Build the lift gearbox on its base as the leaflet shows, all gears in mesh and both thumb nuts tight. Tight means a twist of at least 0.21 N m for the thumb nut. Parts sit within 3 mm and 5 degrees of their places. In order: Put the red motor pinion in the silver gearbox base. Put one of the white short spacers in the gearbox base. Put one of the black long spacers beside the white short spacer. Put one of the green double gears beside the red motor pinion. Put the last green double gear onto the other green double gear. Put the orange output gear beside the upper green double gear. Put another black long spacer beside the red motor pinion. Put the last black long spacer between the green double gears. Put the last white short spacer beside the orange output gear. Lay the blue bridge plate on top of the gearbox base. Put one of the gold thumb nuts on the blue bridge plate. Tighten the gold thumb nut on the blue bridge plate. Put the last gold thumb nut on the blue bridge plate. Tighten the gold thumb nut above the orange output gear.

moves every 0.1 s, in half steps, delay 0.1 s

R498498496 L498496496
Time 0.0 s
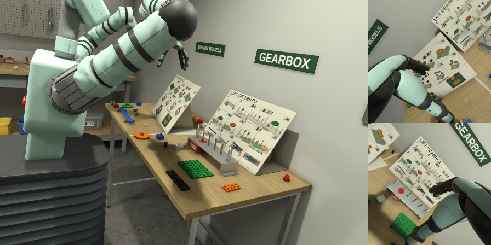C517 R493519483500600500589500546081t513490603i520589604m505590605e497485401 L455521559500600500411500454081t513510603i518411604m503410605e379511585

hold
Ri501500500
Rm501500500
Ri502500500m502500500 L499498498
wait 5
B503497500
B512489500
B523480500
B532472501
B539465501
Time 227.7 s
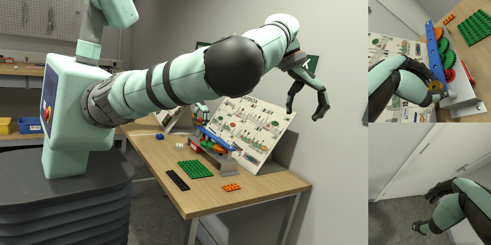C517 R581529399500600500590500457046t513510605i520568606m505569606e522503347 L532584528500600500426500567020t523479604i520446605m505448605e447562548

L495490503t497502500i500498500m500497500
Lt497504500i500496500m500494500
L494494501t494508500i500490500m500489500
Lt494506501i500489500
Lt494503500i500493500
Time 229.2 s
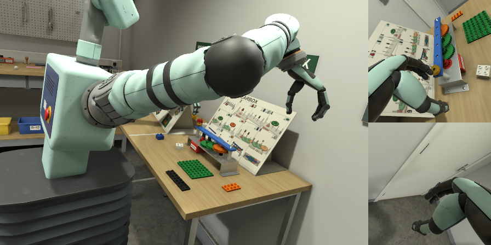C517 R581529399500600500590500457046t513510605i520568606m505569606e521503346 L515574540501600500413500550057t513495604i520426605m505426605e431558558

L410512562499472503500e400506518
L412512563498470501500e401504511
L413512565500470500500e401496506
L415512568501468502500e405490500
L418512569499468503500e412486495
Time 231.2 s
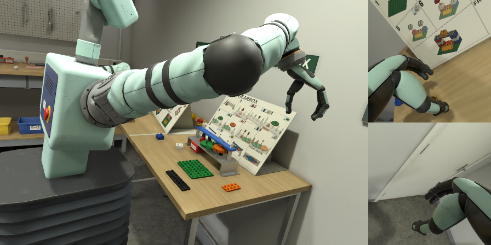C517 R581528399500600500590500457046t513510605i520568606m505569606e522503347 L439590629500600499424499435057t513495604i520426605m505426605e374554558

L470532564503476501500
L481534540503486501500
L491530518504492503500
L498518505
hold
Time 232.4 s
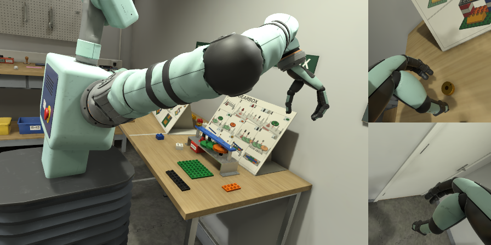C517 R581528400500600500590500457046t513510605i520568606m505569606e521503347 L433599642499600500436499424057t513495604i520426605m505426605e384558561

hold
hold
L504502498t500494500i500505500m500505500
L507510501
L510520502t500494500i500505500
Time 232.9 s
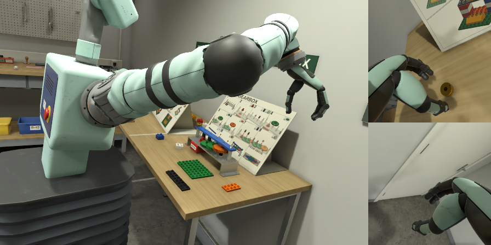C517 R581528399500600500590500457046t513510605i520568606m505569606e521503347 L434600642499600500436499424053t513493604i520428605m505428605e385558561

L507526501501500497500t500495500i500505500m500505500
L502530499t500496500i500505500m500505500
L501528497t500496500i500505500
L499522498t500496500i500505500m500504500
L499514498t500496500i500505500m500504500
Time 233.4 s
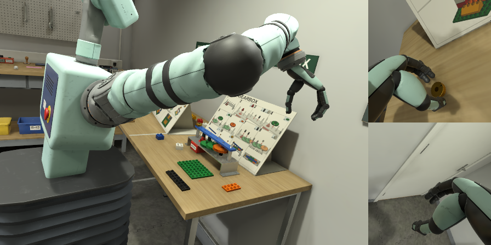C517 R581528399500600500590500457046t513510605i520568606m505569606e521503347 L436608643501600500436500423039t513486604i520436605m505435605e388562560

L501504497t500496500i500505500m500504500
L499498498500502500500t500496500i500505500m500504500
Lt500496500i500505500m500504500
Lt500496500i500505500m500504500
Lt500496500i500505500m500504500
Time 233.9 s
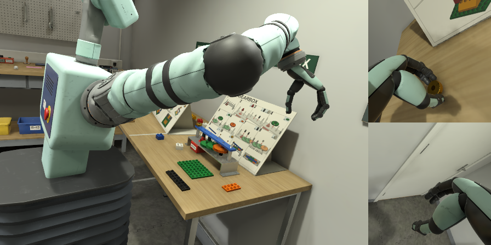C517 R581528399500600500590500457046t513510605i520568606m505569606e521503347 L436610643501600500435500424027t513481604i520443605m505441605e389563560

Lt500499500i500505500m500504500
Lt500501500i500500499m500504501
Lt500499499i500502499m500499500
Lt500492498i500503499m500501499
L499494498500498500500t501486497i499506499m500503498
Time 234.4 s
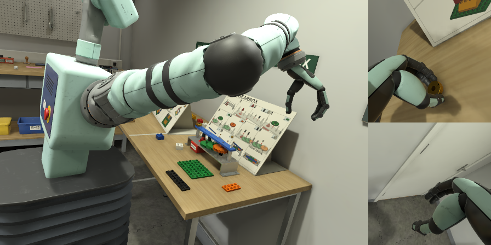C517 R581528399500600500590500457046t513510605i520568606m505569606e521503347 L436610643501600500435500424024t513481604i520445605m505444605e389563560

L499488498t501484497i499507499m500506498
L498480496t502486497i499508498
L498468496
L498458496t501488497
L499450498
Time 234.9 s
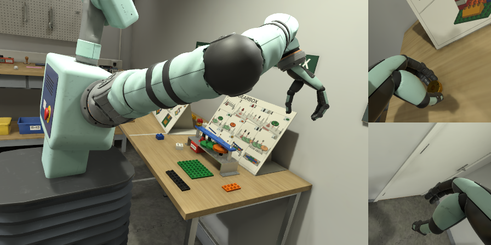C517 R581528400500600500590500457046t513510605i520568606m505569606e521503347 L436605643501600500436500424021t513478604i521446606m505444605e388561561

L499446498
L500456496
L498468496
L499482498
hold
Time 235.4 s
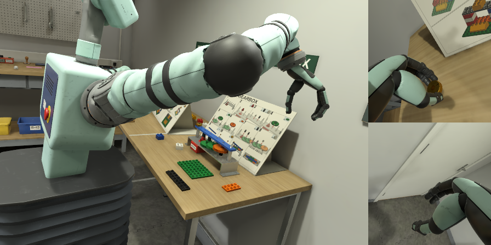C517 R581528399500600500590500457046t513510605i520568606m505569606e521503347 L436595643501600500436500424021t513478604i521446605m505444605e386556561

hold
hold
L507478486
L518462472501502502500
L531460453501504502500t502487497i498508498
L543466436500506500500
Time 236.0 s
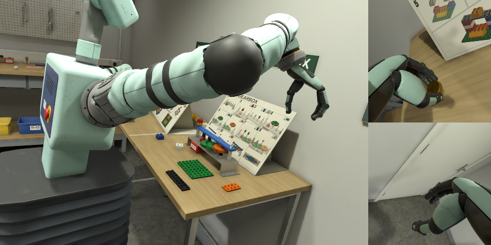C517 R581528400500600500590500457046t513510605i520568606m505569606e521503347 L438591640500600500435500424021t513478604i521446605m505444605e384555561

L553474425500508500500
L561480417499508498500
L562486411497508499500
L561488412497510499500
L561488412499510498500e508506503
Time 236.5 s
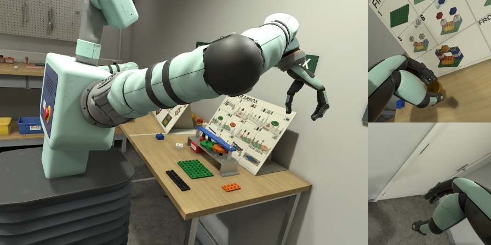C517 R581528399500600500590500457046t513510605i520568606m505569606e522503347 L453585620499600501430500428021t513479604i520446606m505444605e378551560

L561488412499508498500
L561488412497508499500
L560488410497510499500
L557488409499510498500
L557488409500508500500
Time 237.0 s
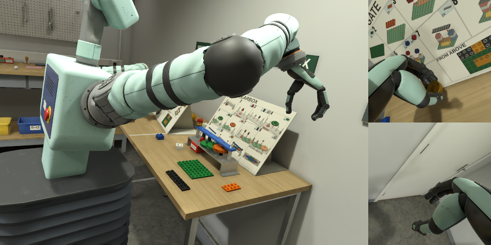C517 R581529399500600500590500457046t513510605i520568606m505569606e522503347 L470583596500600501425500434021t513479604i520446606m505444605e381552561

L557488409498508501500
L555488410497510499500e556518507
L553488409499510498500
L552488408499508498500
L549488407498508501500
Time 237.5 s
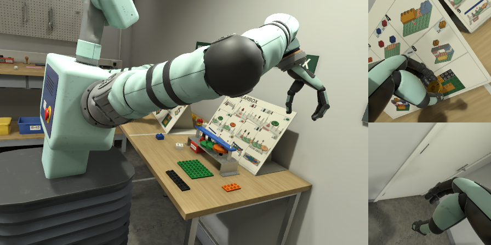C517 R581529399500600500590500457046t513510605i520568606m505569606e522503347 L486581571500600501420500441021t513479604i520446606m505444605e394555563

L549488407498510501500
L550488408499510498500
L550488408499510498500e584512490
L551488410500508500500e587510484
L554488411500508500500
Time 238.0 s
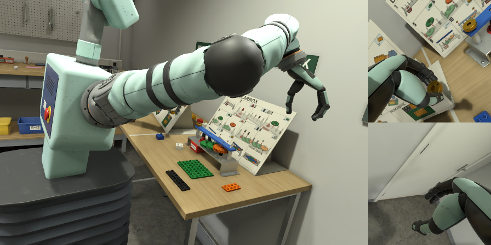C517 R581529399500600500590500457046t513510605i520568606m505569606e522503347 L500579545500600501415500448021t513479604i520446606m505444605e415557563

L555488410499508498500
L555490410499508498500
L557490414497510499500
L558488416497510499500
L558488416500508500500e584498448
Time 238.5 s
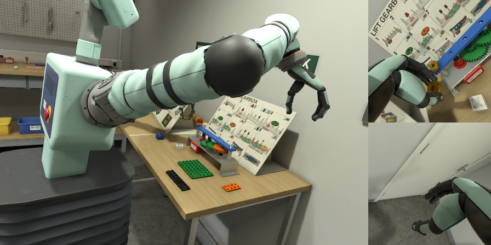C517 R581529399500600500590500457046t513510605i520568606m505569606e521503347 L516577521499600500411500454021t513479604i520446606m505444605e440555555

L558488416500508500500
L561490417499508498500
L561490419498508496500
L562490420498508496500
L565492421499508498500
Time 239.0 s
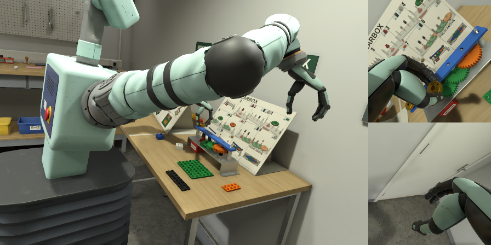C517 R581529399500600500590500457046t513510605i520568606m505569606e521503347 L534575497499600500408499461021t513479604i520446606m505444605e462552538

L568496424501508497500
L571502430500508496500
L566510443498506496500
L558516460499504498500
L545520479
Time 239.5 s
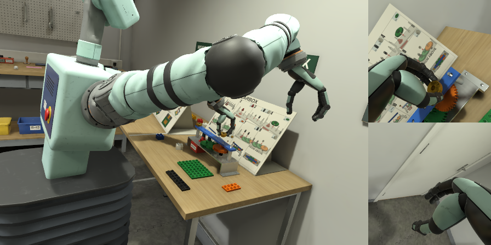C517 R581529399500600500590500457046t513510605i520568606m505569606e522503347 L553576476499600501405499468021t513479604i520446606m505444605e476549516

L530518493498502496500
L513508500
hold
hold
hold
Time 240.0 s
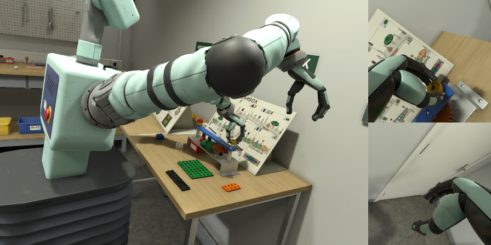C517 R581529399500600500590500457046t513510605i520568606m505569606e522503347 L561580473499600500405499469021t513479604i520446606m505444605e478548508

hold
hold
L495498503
hold
L495496504
hold
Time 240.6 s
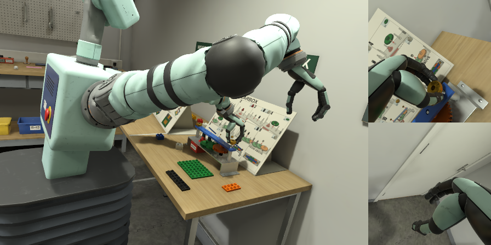C517 R581529399500600500590500457046t513510605i520568606m505569606e522503347 L561580473500600500405500469021t513479604i520446606m505444605e478549509

hold
hold
L497498499
L496500495
L494502496
L495504498
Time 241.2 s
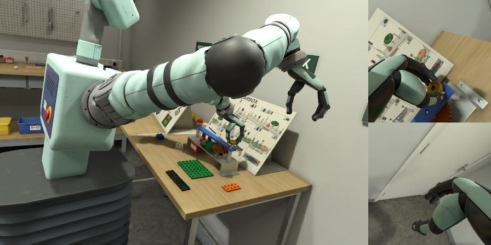C517 R581529399500600500590500457046t513510605i520568606m505569606e522503347 L561580473500600500405500469021t513479604i520446606m505444605e478549509

L496504502
L496504502
L496504500
L496504500t503487496
L496502500499508498500
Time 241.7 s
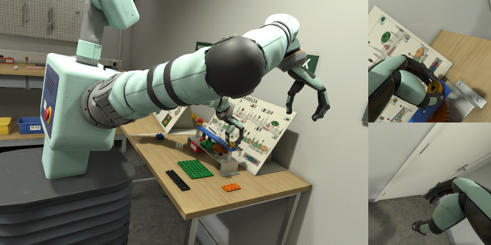C517 R581529399500600500590500457046t513510605i520568606m505569606e522503347 L561583473500600500405500469021t513479604i520446606m505444605e478550509

L497498499499522498500
L497498499500538500500
L497498499500552500500
L497498499500558500500
L496498500500558500500
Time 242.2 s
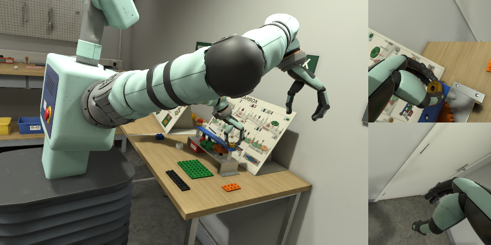C517 R581529399500600500590500457046t513510605i520568606m505569606e522503347 L561583473500600500400500502021t515479604i520446606m505445605e476552513

R497496499 L496498500500558500500t499487497
L498498501500560500500
L498498501500554500500
L496498502500544500500
L496498500500530500500
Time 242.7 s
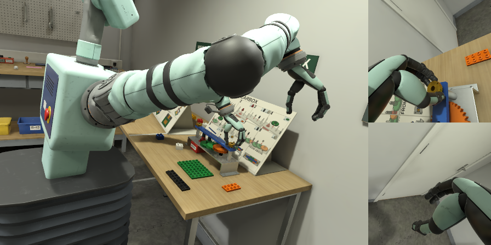C517 R581529399500600500590500457046t513510605i520568606m505569606e521503347 L561583473500600500415500553021t515479604i520447606m505446605e475553515

hold
L498496501
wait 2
Lt499493499i500503499m500502500
Lt501500500i500500501m500501500
Lt500501500i500499500m500499500
Lt500501500i500498500m500498500
L496498500t500502500i500498500m500497500
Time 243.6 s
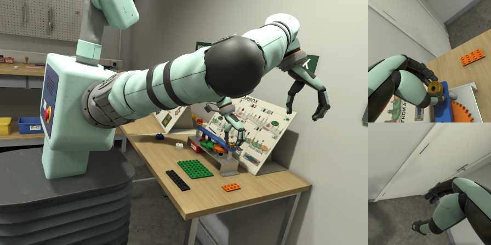C517 R581529399500600500590500457046t513510605i520568606m505569606e521503347 L561583473500600500420500560023t515481605i520446606m505445605e476553513

Lt500502500i500497500m500497500
Lt500503500i500497500m500496500
Lt499502500i500496500
Lt499500500i500495500
Lt498499499m500499500
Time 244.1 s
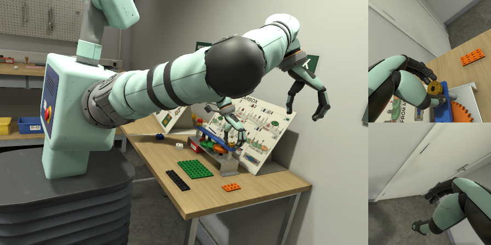C517 R581529399500600500590500457046t513510605i520568606m505569606e521503347 L561583473500600500420500560031t515484605i520442606m505440605e476553513

L489496490500498500500t498498500i500498499m500499500
L474496468500494500500
L485494463500490500500
L520494477500488500500
L541496507500488500500
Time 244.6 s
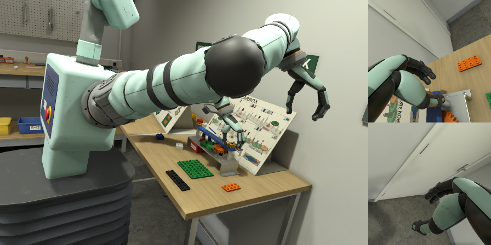C517 R581529399500600500590500457046t513510605i520568606m505569606e521503347 L559583467500600500417500555031t513482605i520439605m505439605e475554513

L543498544500490500500
L525498563501490497500
L497498570501488497500
L473500561502488499500t477496500
L456502534500490500500t478490499
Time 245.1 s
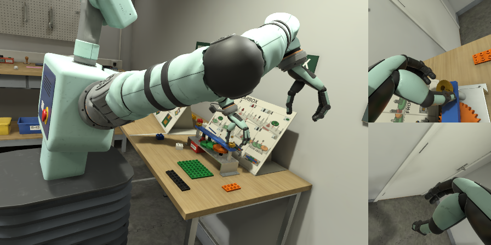C517 R580528398500600500590500457046t513510605i520568606m505569606e522503347 L564582477500600501411500545036t521487605i520439605m505439605e477551511

L448500489498490501500t494497499
L452496445500490500500t501500500
L471494423500492500500
L496494429500492500500i501513500
L520494458500492500500i500506500m501509499
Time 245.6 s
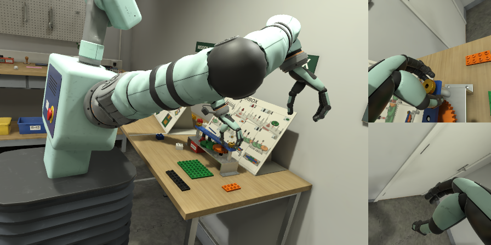C517 R582529399500600500590500457046t513510605i520568606m505569606e521503346 L557583470501600500406500535034t512482604i520436605m504435606e473555519

L543496493498490501500i500502500m501503500
L547500529498490501500m501501500
L535500561500490500500i500499500
L508498569501488497500m500499500
L479498565501488497500t491497500
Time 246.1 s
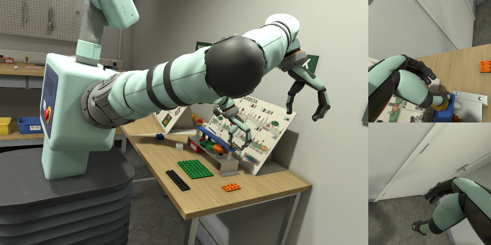C517 R581529399500600500590500457046t513510605i520568606m505569606e522503347 L566583472499600500403500526035t528487604i520439605m506440605e477550509

L460500547502490499500t485493500
L450500512500490500500t491494499e480514542
L454498473500490500500t496498500
L468496436501490502500t499499500
L492496420499490503500
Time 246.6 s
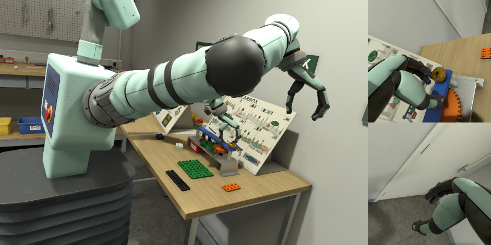C517 R581529400500600500590500457046t513510605i520568606m505569606e522503347 L557583478501600501401501514035t512482604i518431606m505439605e472554521

L514496432498492501500t501500500i501513499
L530494469502490499500i501506499m501509498
L543496507500490500500i500501500m500503499
L536498540499490498500m500501500
L519498569499490498500
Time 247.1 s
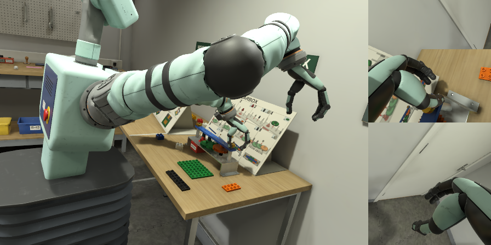C517 R580528398500600500590500457046t513510605i520568606m505569606e521503346 L564583468499600500400499504030t513482604i520440605m505440605e478550507

L492498572499488498500
L465498558502488499500t491499500
L451500536502488499500t485494500
L450500497500490500500t491494499
L464498461500490500500t496498500
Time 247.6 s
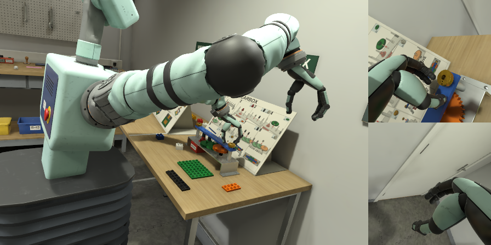C517 R581529400500600500590500457046t513510605i520568606m505569606e522503347 L559583480501600500400501492032t515483604i520439605m505439605e474553518

L485496430501490502500t499499500
L508496423499490503500
L528496441498492501500t501500500i502512499
L538496478500492500500m501509498
L541496516500490500500i500501500m500502499e511470462
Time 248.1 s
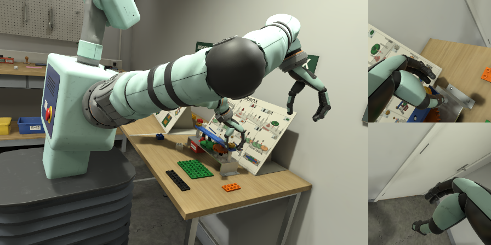C517 R581529398500600500590500457046t513510605i520568606m505569606e521503346 L561583466500600500402500482031t513482604i520439605m505438606e478551508

L525496550499488498500e504470500
L501496572499488498500e493486541
L474496567501490497500e484504560
L453498551502490499500t491498500
L455500532500492500500t486493500
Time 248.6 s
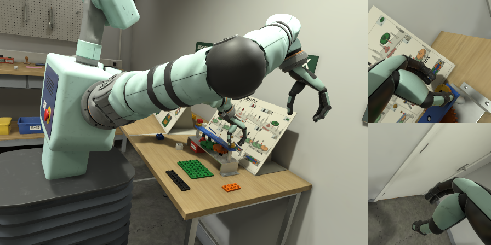C517 R581529398500600500590500457046t513510605i520568606m505569606e522503347 L563583478501600500404501472038t523490605i520439605m505439605e478547511

L476500511t492495499
Lt496498500
L497496495503500501500t499500500
hold
hold
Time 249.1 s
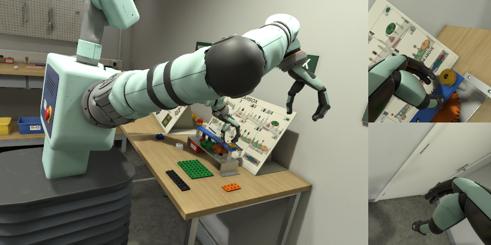C517 R581529399500600500590500457046t513510605i520568606m505569606e521503347 L559583480500600501405501469031t512482604i520439605m505439605e475549517

hold
hold
L496496502
L496496500
hold
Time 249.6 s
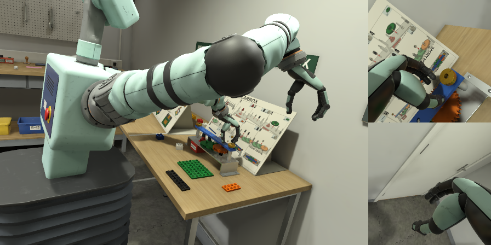C517 R581529399500600500590500457046t513510605i520568606m505569606e521503347 L558583481500600501405501469031t513483604i520439605m505439605e475549517

hold
hold
L482498484498500501500
L471498465
L487498444
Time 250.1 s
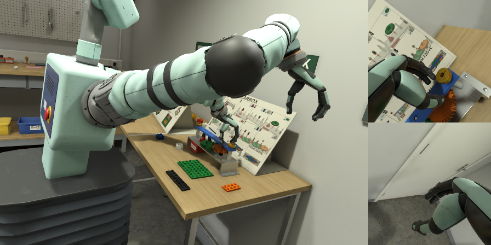C517 R581529399500600500590500457046t513510605i520568606m505569606e521503347 L556583478500600500405500469031t513483604i520439605m505439605e475549517

L512496431
L531496439i502510499
L540496462i501511499m501507499
L538494502i500503499m501506499
L530496537i500499500m501502500e505480491
